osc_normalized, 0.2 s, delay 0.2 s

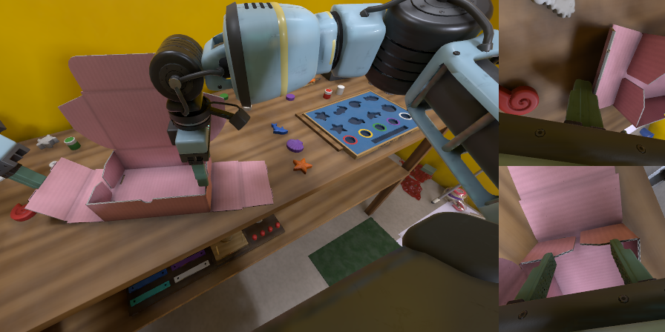R 526 -62 78, 1 0 -100, -95 32 -1, 71. L 635 260 45, -14 -44 -89, -29 -84 46, 0. Base. Head -24 48. Camera 215 -32 407, 61 -27 -74, -41 -91 0

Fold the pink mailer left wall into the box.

[0.000, 0.000, 0.000, 0.000, 0.000, 0.000, -0.30, -0.028, -0.095, 0.155, 0.122, -0.030, -0.005, 0.73, 0.000, 0.000, 0.000, 0.000, 0.000]
